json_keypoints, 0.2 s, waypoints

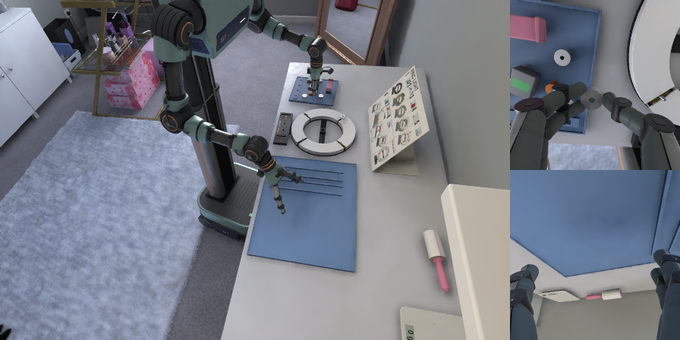R 470 -290 137, 55 0 -83, 0 100 0, 126, tips 0 -75 146, 12 74 147, -12 74 147. L 314 384 95, 0 1 -100, 27 -96 -1, 17, tips 0 16 145, 12 -18 147, -12 -19 146. Base. Camera 736 -923 1121, -35 54 -77, 89 46 -8
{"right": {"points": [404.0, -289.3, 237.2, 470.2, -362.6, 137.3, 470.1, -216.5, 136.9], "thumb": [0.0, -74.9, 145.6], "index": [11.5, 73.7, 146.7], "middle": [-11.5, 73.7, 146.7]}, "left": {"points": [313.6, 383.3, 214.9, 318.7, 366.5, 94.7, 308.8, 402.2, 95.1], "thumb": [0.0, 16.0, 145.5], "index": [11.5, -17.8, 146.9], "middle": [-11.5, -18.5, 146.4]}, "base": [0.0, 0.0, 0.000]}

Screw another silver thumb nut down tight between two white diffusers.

{"right": {"points": [404.2, -290.6, 237.0, 470.1, -363.2, 136.4, 470.3, -217.1, 137.2], "index": [11.5, 73.6, 146.8], "middle": [-11.5, 73.6, 146.8]}, "left": {"points": [314.1, 274.7, 214.8, 322.0, 269.2, 94.7, 304.9, 282.5, 94.9], "thumb": [0.0, 4.0, 140.5], "index": [11.5, -7.8, 142.9], "middle": [-11.5, -9.5, 143.4]}, "base": [-0.4, 0.1, 0.001]}
